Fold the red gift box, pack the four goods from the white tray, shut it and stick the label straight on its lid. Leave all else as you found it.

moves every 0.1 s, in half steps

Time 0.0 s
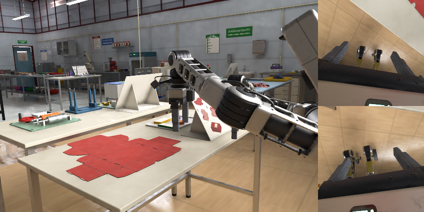C510 R577580512500600500533500594110e620557560 L517556461500600500533500594110e546529401

hold
B503500504
B512500513
B524501525
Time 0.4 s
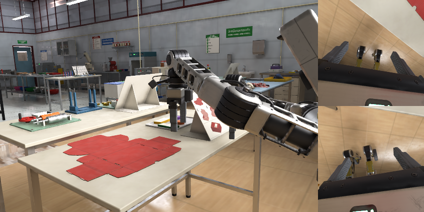C510 R572580511500600500531500595110e616557561 L513556459499600500531500595110e544529400

B536501538
L496502497 B546502549
R497500499 B553503558
B559503564
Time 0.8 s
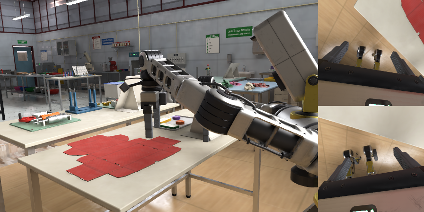C510 R541580505500600500516500599110e580557561 L490556443499600500515500599110e532529392

B562504568
B564504569
R499500498 L501500497 B563504568
B560504565
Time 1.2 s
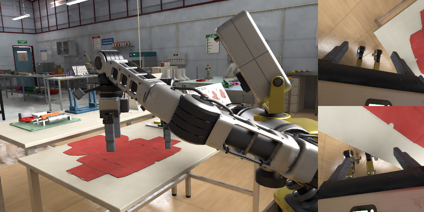C510 R501580488500600500495500600110e528557551 L465556418500600500494500600110e516529376

B554503559
R502500499 B546502551
B537502541
L501500502 B527501529
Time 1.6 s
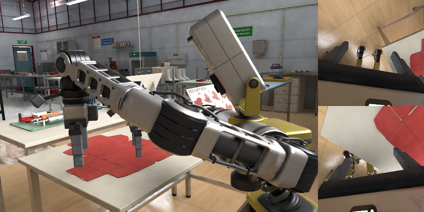C510 R476580472500600500480500598110e491557537 L450556397500600500480500598110e507529362

L501500502 B515500516
R502500504 L500498504 B505500504
R504498503 B500500493
B499500483
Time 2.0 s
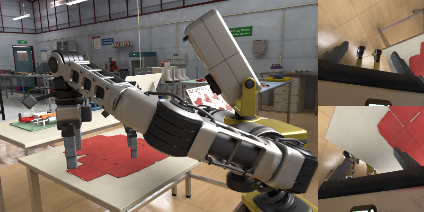C510 R474580471500600500480500598110e485557534 L448556397500600500480500598110e505529360

B500500473
R499500503 L501500502 B501500464
B501500455
R501500502 L499500503 B501500447
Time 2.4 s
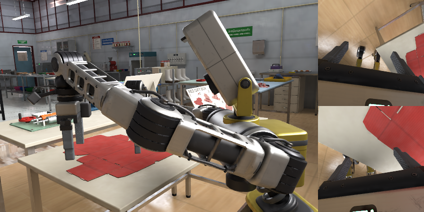C510 R478580483500600500492500600110e496557543 L444556412500600500492500600110e497529368

B501500441
B500500435
B500500429
R501500502 L501500502 B501500425
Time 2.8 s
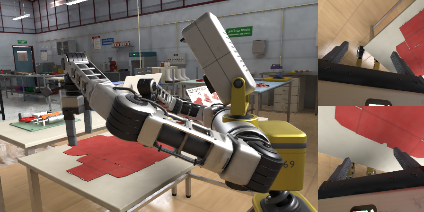C510 R489580501500600500512500599110e517557556 L441556438500600500512500599110e484529384

B501500422
B500500421
B500500421
B501500422
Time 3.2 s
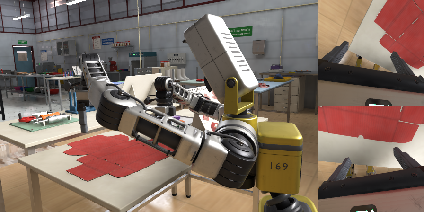C510 R506580518500600500536500593110e547557565 L444556470500600500536500593110e472529406

B501500424
B500500427
B500500432
B500500438
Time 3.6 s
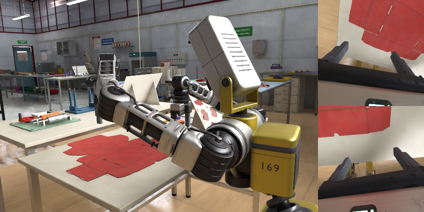C510 R525580530500600500555500583110e575557567 L453556496500600500555500583110e467529429

L499500498 B501500445
B501500453
B500500461
R499500498 B500500470
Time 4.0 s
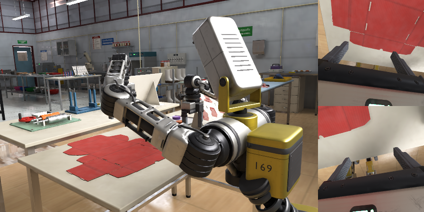C510 R537580536500600500566500575110e594557565 L462556512500600500566500575110e466529444

R499500498 L499500498 B500500479
B500500489
R497500499
L499500498
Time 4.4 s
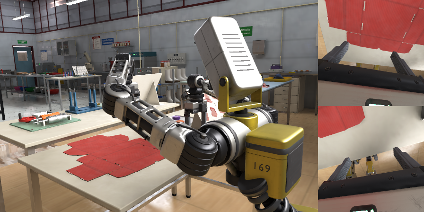C510 R540580536500600500568500573110e599557563 L464556514500600500568500573110e466529448

hold
hold
hold
R482502504500500500495e488490499 L496508502500500500495
R460502508500500500484e477480498 L493520503500500500484e496502495
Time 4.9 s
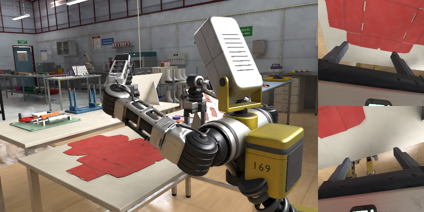C510 R538580537500600500568500573110e598556563 L464557514500600500568500573105e466530448

R430504515500498500500e458466495 L486534504500498500500e495502494
R406506522500498500487e442456490 L483542506500498500488e493506494
R396508524500498500500e432450483 L481550507500498500500e489514496
R394508523501498502489e430450478 L481552507500498500488
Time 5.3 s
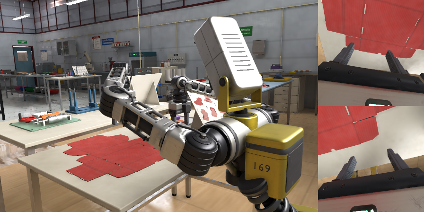C510 R520582541501600499567500574081e585547561 L460566516500600500567500574082e464531447

R392508524501498502500e421470473 L479552508500498500500
R393510526501498502488e412490468 L480554509500498500488
R393516526501498502500 L480558509
R396520524501498502492 L481562507500498500492
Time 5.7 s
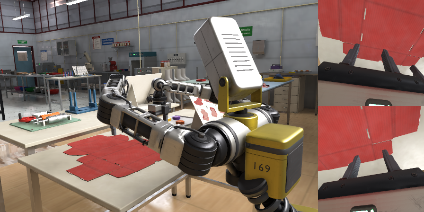C510 R496584547501600500567500575058e566543555 L456578518500600500566500575058e462537447

R407538519501498502500 L485572505
R427556514 L487582506
R459572511 L493586503
R486576504 L498580501
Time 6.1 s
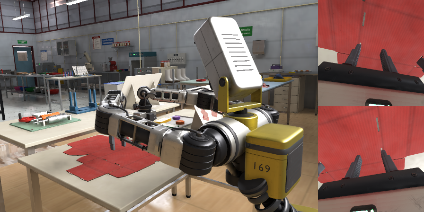C510 R481595551501600500566500575050e552549547 L453595519500600500566500575050e460546447

R498560501 L501558502
R500536500 L500534500
R500516500 L499514498
R502506499 L500504500
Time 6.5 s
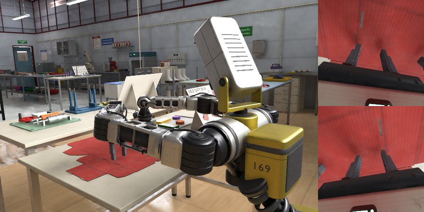C510 R481604551500600500566500575050e553553548 L453604519500600500566500575050e459550447

hold
hold
R500510500 L500510500500498500500
R499520498500498500500 L500520500
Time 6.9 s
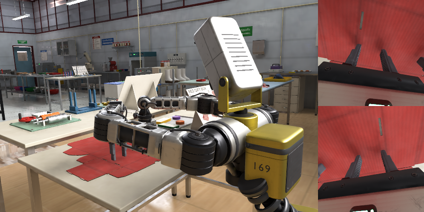C510 R481605551500600500566500575050e553554548 L453605519500600500566500576050e459551447

R498520501 L500520500
R499512498 L499512498
R507510490 L507510490
R516510477500502500500 L514510478499500498500
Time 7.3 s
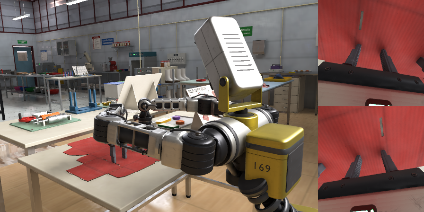C510 R481607550499600501565500576050e554555549 L454607518499600500565500576050e458551446

R529510458499502498500 L525510459499502498500
R538510445499502498500 L534510446499504498500
R541510437499504498500 L538508440499504498500
R543510436 L540508439
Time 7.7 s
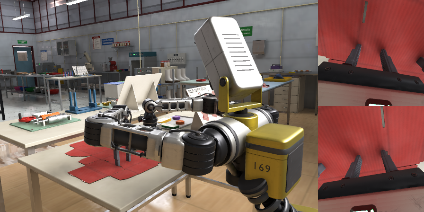C510 R488607540499600501567500574050e559554553 L460607508499600501567500574050e453551436

R544510438497502499500 L538508440499502498500e483494450
R543510440496502497500 L537508443499504498500e487492453
R533510452 L530508455
R523508465498502496500 L520508468
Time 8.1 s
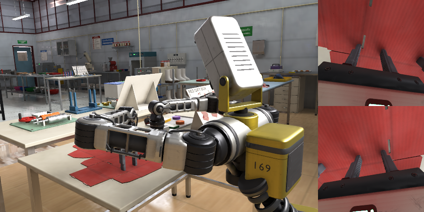C510 R496607528499600501568500573050e563554555 L467607497499600501568499573050e450549426

R514504482 L510502484
R507492497 L502492490
R513468514498500501500 L487468486
R523446531 L472444473501500497500
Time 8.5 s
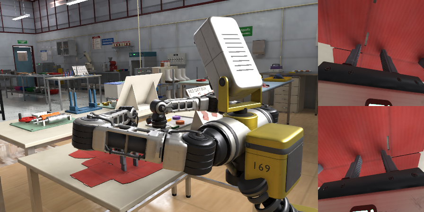C510 R499604527500600500569500573050e565553555 L467604493500600500568500573050e450548423

R542450553497500504500 L449448453
R557468575 L430468436503500496500
R564484585496500502500 L422484428505500496500
R567496586496500502500 L421496426
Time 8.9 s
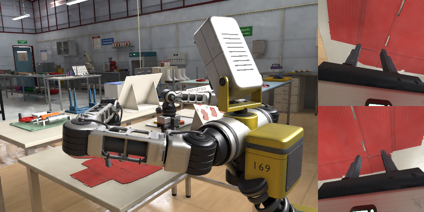C510 R510596541497600498569503573050e581551561 L453596481503600503568496573050e448547407

R567508586496500502500e587508517 L421508426502500499500e505510427
R564518580496500502500e582512510 L426518431503500496500
R550530565e564516505 L439532445
R535542547498500501500 L455544461502500499500
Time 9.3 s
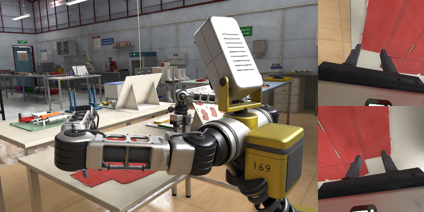C510 R524600558496600495569506573050e598554563 L437600467505600505568493573050e449551393

R519540526 L474540477
R509528509 L491528491
R501514502 L499514498
hold
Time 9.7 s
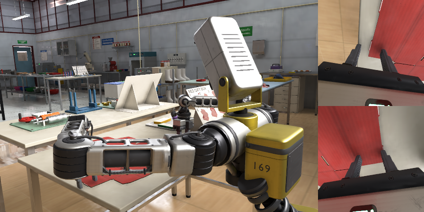C510 R527606562495600495568507573050e601557563 L434606463505600505568493573050e449553391

hold
R491496513 L492496515
R482494528 L481492531
R477496540 L476496542500502500500
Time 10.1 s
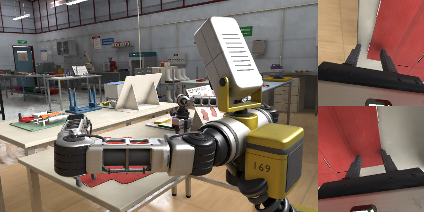C510 R525606565495600495569507572050e599556563 L432605467505600505568493573050e449553394

R476498542501502502500 L474500543
R479502534 L478504537
R484506523 L484506527
R489508510 L494508516
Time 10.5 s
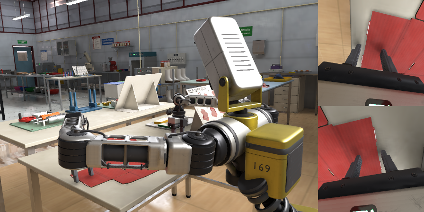C510 R520606572495600495569507572050e594557563 L427606475505600505569493572050e448553404

R490510498 L505508511
R490506489 L510506511
R489502485 L512502512
R495502485 L512502503
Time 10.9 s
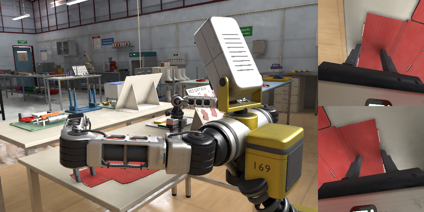C510 R519607571495600496569507572051e592557563 L428607477504600505569493572051e447553405

R501502479 L514500493
R510502469 L520500482
R514502460 L525500473
R517502457 L528500469501502497500
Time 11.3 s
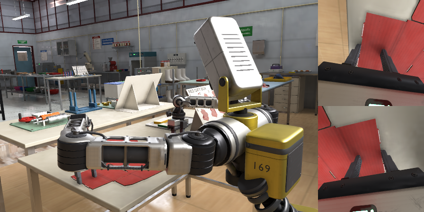C510 R521607567495600497569506572051e595557563 L431607472504600505569494572051e448554400

R517502457 L528500469
R513502463 L523500478
R507502472 L518500487
R502502481 L512500497
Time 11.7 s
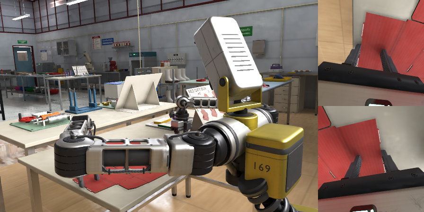C510 R524607561495600497569505572052e599557563 L435607467504600504569494572052e449554394

hold
L506500504
hold
L507500506
R494502492 L508502507
R489502492 L510502511
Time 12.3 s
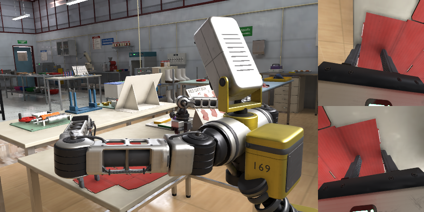C510 R525607560496600497569505572052e599557563 L435607466504600504569494572052e449554394

R489496490 L510494513e500490504
R488488488 L511486515
R488478484 L514476516
R485470483 L517472517
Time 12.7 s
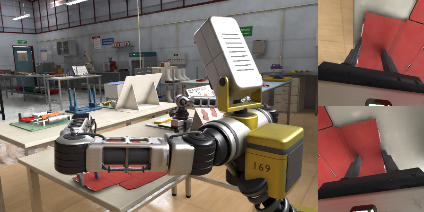C510 R524605560497600497570504572053e598556563 L435605467503600503569496573053e449552394

R481466478495498504507 L520468519505502496507
R477466475 L522466523
R473466471e481482498 L526466528
R472472469e483480497 L530470530
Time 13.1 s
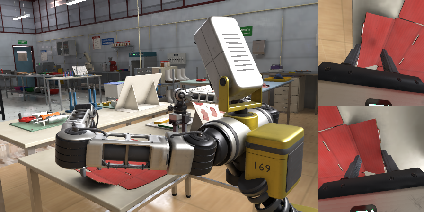C510 R522597558497600498570504572053e595552563 L437597469503600503569496573053e449549397

R477488475e490490498 L523486525
R485504483e496504500
Re498508501
R490512489 L509512509
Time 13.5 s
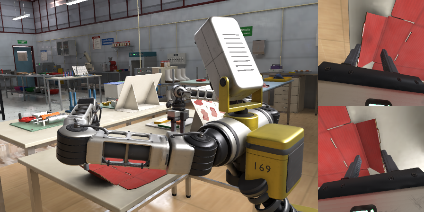C510 R520593556497600498570504572053e593550563 L439593471503600503569496572053e449548398

hold
R496516495494498505500 L504516503
R508524507491498509500 L494524492507502492500
R517532518487498510500 L482532480512500488500
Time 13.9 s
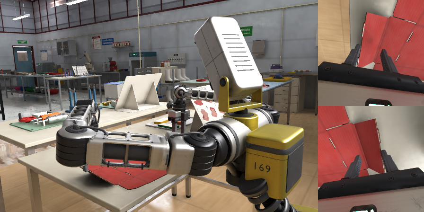C510 R522595557495600496569507572052e596552563 L438595469504600505569494572052e449549397

R523536527486500513500 L477536473515500484500
R523538525486500513500 L477538475514500487500
R516540515486500513500 L486538484515500489500
R500536500487500510500 L500534500513500490500
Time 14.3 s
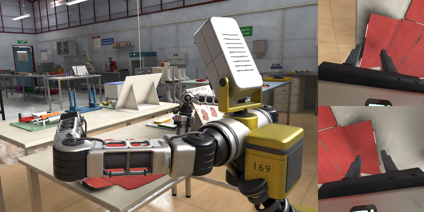C510 R526603562485598485568521571050e606558563 L433603465514598515568479571050e450555389

R486522484492500506500 L513522514507500492500
R482502480495500504500 L518502520505500496500
R483486483494500505500 L515484517505500496500
R488470488493500508500 L510468511507500492500
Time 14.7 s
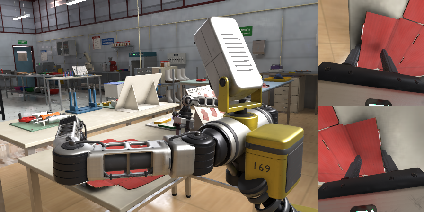C510 R524604559481596481567527569052e605559563 L436604467518596519566473570052e450556389

R486458484492500511500 L513460514511502490500
R485462483491500509500 L516464515509502491500e501484502
R483472482492500506500 L517472518506500495500e500484504
R477486475 L523486527e497494512
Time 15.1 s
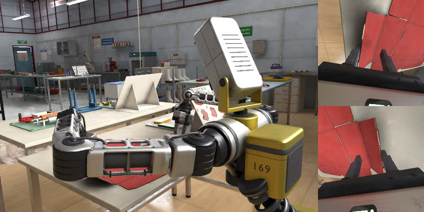C510 R521597556476594475565535567051e605558563 L438596470524594525565466568051e450553389

R469510466 L531510534
R470530465502500499479 L530530532498500501479
R480542476503498496500 L523544525496500502500
R490542489503498496467 L513546514495502503469
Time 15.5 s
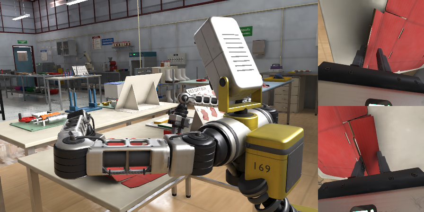C510 R516601551477594476565533568030e600559563 L444601476523594524565467568030e449554393

R500536500505500496500 L499534498495500504500
R498524496504500498500 L502520499499502503500
R498522496
L502506504500500500500
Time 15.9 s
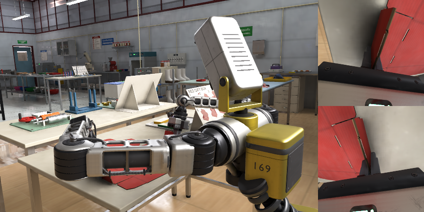C510 R516604552480596479566529569002e599559563 L443606475520596521566471569002e449555393

hold
hold
R494522492503500496500 L506502508496500502500
R490520489508500494500 L510500511494500505500
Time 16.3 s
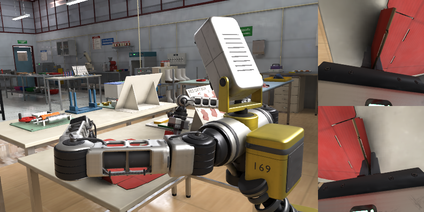C510 R516604552480596480567528569002e599559563 L443606475519596520567472569002e449555394

R490510487511500490500 L510490513489500510500
R489500485514498487500e463480497 L511480515486500513500
R488486484517498485500e458470495 L515470517484500514500
R485472483519498484500 L516464519482500517500
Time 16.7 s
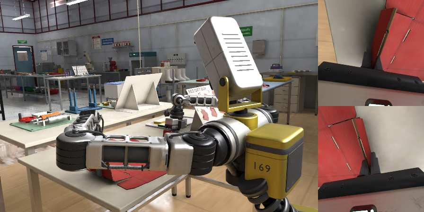C510 R516602551493599493569510571002e591554563 L444602476508599508569489572002e448551400

R481460478519498484500 L521460521480500518500
R476456472517498485500 L523460527482500517500
R469458466516498486500 L528464531483500515500
R464464462513498490500e438456472 L531468534486500513500
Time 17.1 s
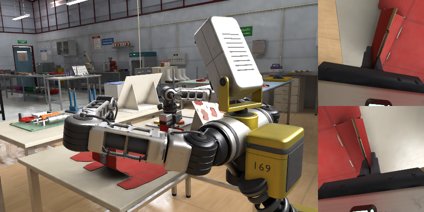C510 R513592548509599510569487571002e577546559 L447592479492599492569511572002e449543412

R461474459508498494500e448454469 L535474537489500510500
R459482455502498499500e455462470 L536482538494500505500
R459492455500498500500e460468470 L537492540496500502500
R461500459498498501518e464482475 L532500536498500501518
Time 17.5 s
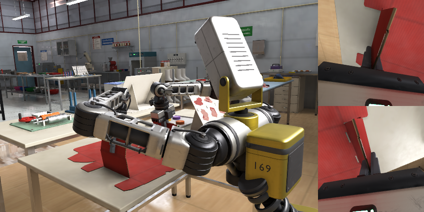C510 R506586540515598516568478570002e566536552 L455586487485598485568521571002e452538424

R478504477495498504500e487496491 L515504517501500497500
R501502502493498508521 L496500497507500492521
R523498527485500516500 L477498475517498485500
R540496543477500522506 L460496457523498478506
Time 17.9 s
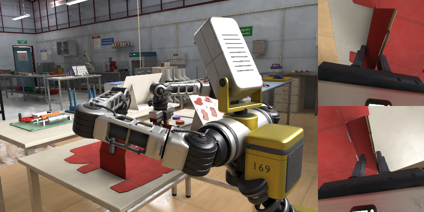C510 R505587540509599510569487572028e569537554 L454587487491599491568513572029e451540421

R548484550473500523500 L451486448524500476500e487518407
R548470550477500522506 L451470448523500478506e496512411
R539452541486500513500 L463450458516500488500e502498444
R531438523494500505509 L480438467505500496509e506486471
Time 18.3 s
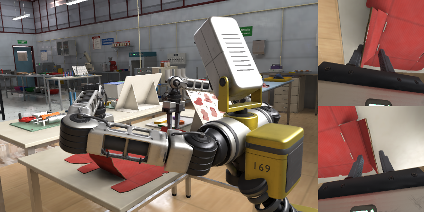C510 R515580550493600494569509572040e589540560 L445580476506600507569491572041e449542403

R533436495501500502500 L508438465500500500500e507482477
R544446471504500500500 L533448458500500504500e510482464
R549474440508500503500 L563474455502500508500
R549504420509502505500 L582502459504500509500
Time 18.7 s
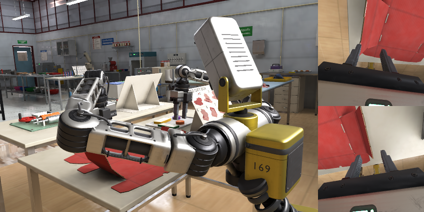C510 R524569544491600497569508572049e596536560 L451570468503600508569492572050e451539395

R547524416510502507500 L588524461507498510500
R542540421508500507500e527502501 L582540464507498510500
R530566442504500505500e517510503 L559566475505500506500
R516590468504500503500e508526507 L533590487
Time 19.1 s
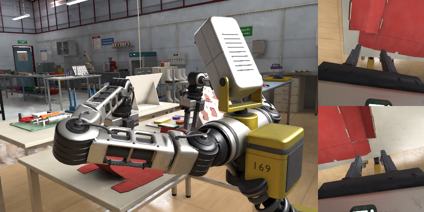C510 R533578527486599503569507572049e602537560 L468578460496599513569493572050e453543385

R505602487e503538512 L514602496500500500500
R502598495e501538511 L504598500
R500584500 L502584499
R500568500 L500568500
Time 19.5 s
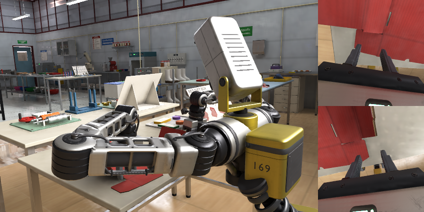C510 R533599526486599504569507572049e602545562 L470599459496599513569493572050e452550383

R500546500 L500546500
R500526500 L500526500
R502512499 L500512500
hold
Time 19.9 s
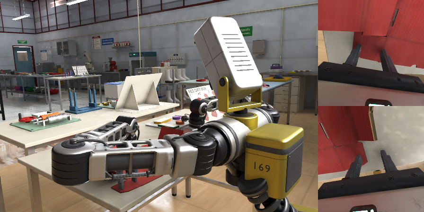C510 R533606526486599504569507572049e601548562 L470606459496599513569493572050e452553383

R500500500
hold
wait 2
R487496491 L489496490
R474494481497502499500 L475494479500498500500
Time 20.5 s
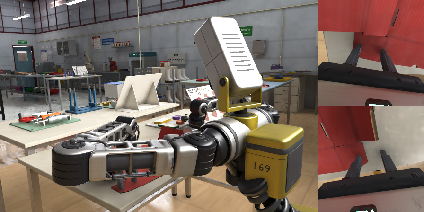C510 R532606525486599504569507572049e600548563 L469606459496599513569493572050e452553381

R471498476 L471500476
R475506479 L475506481
R482510484 L489510492
R489510490 L502510504
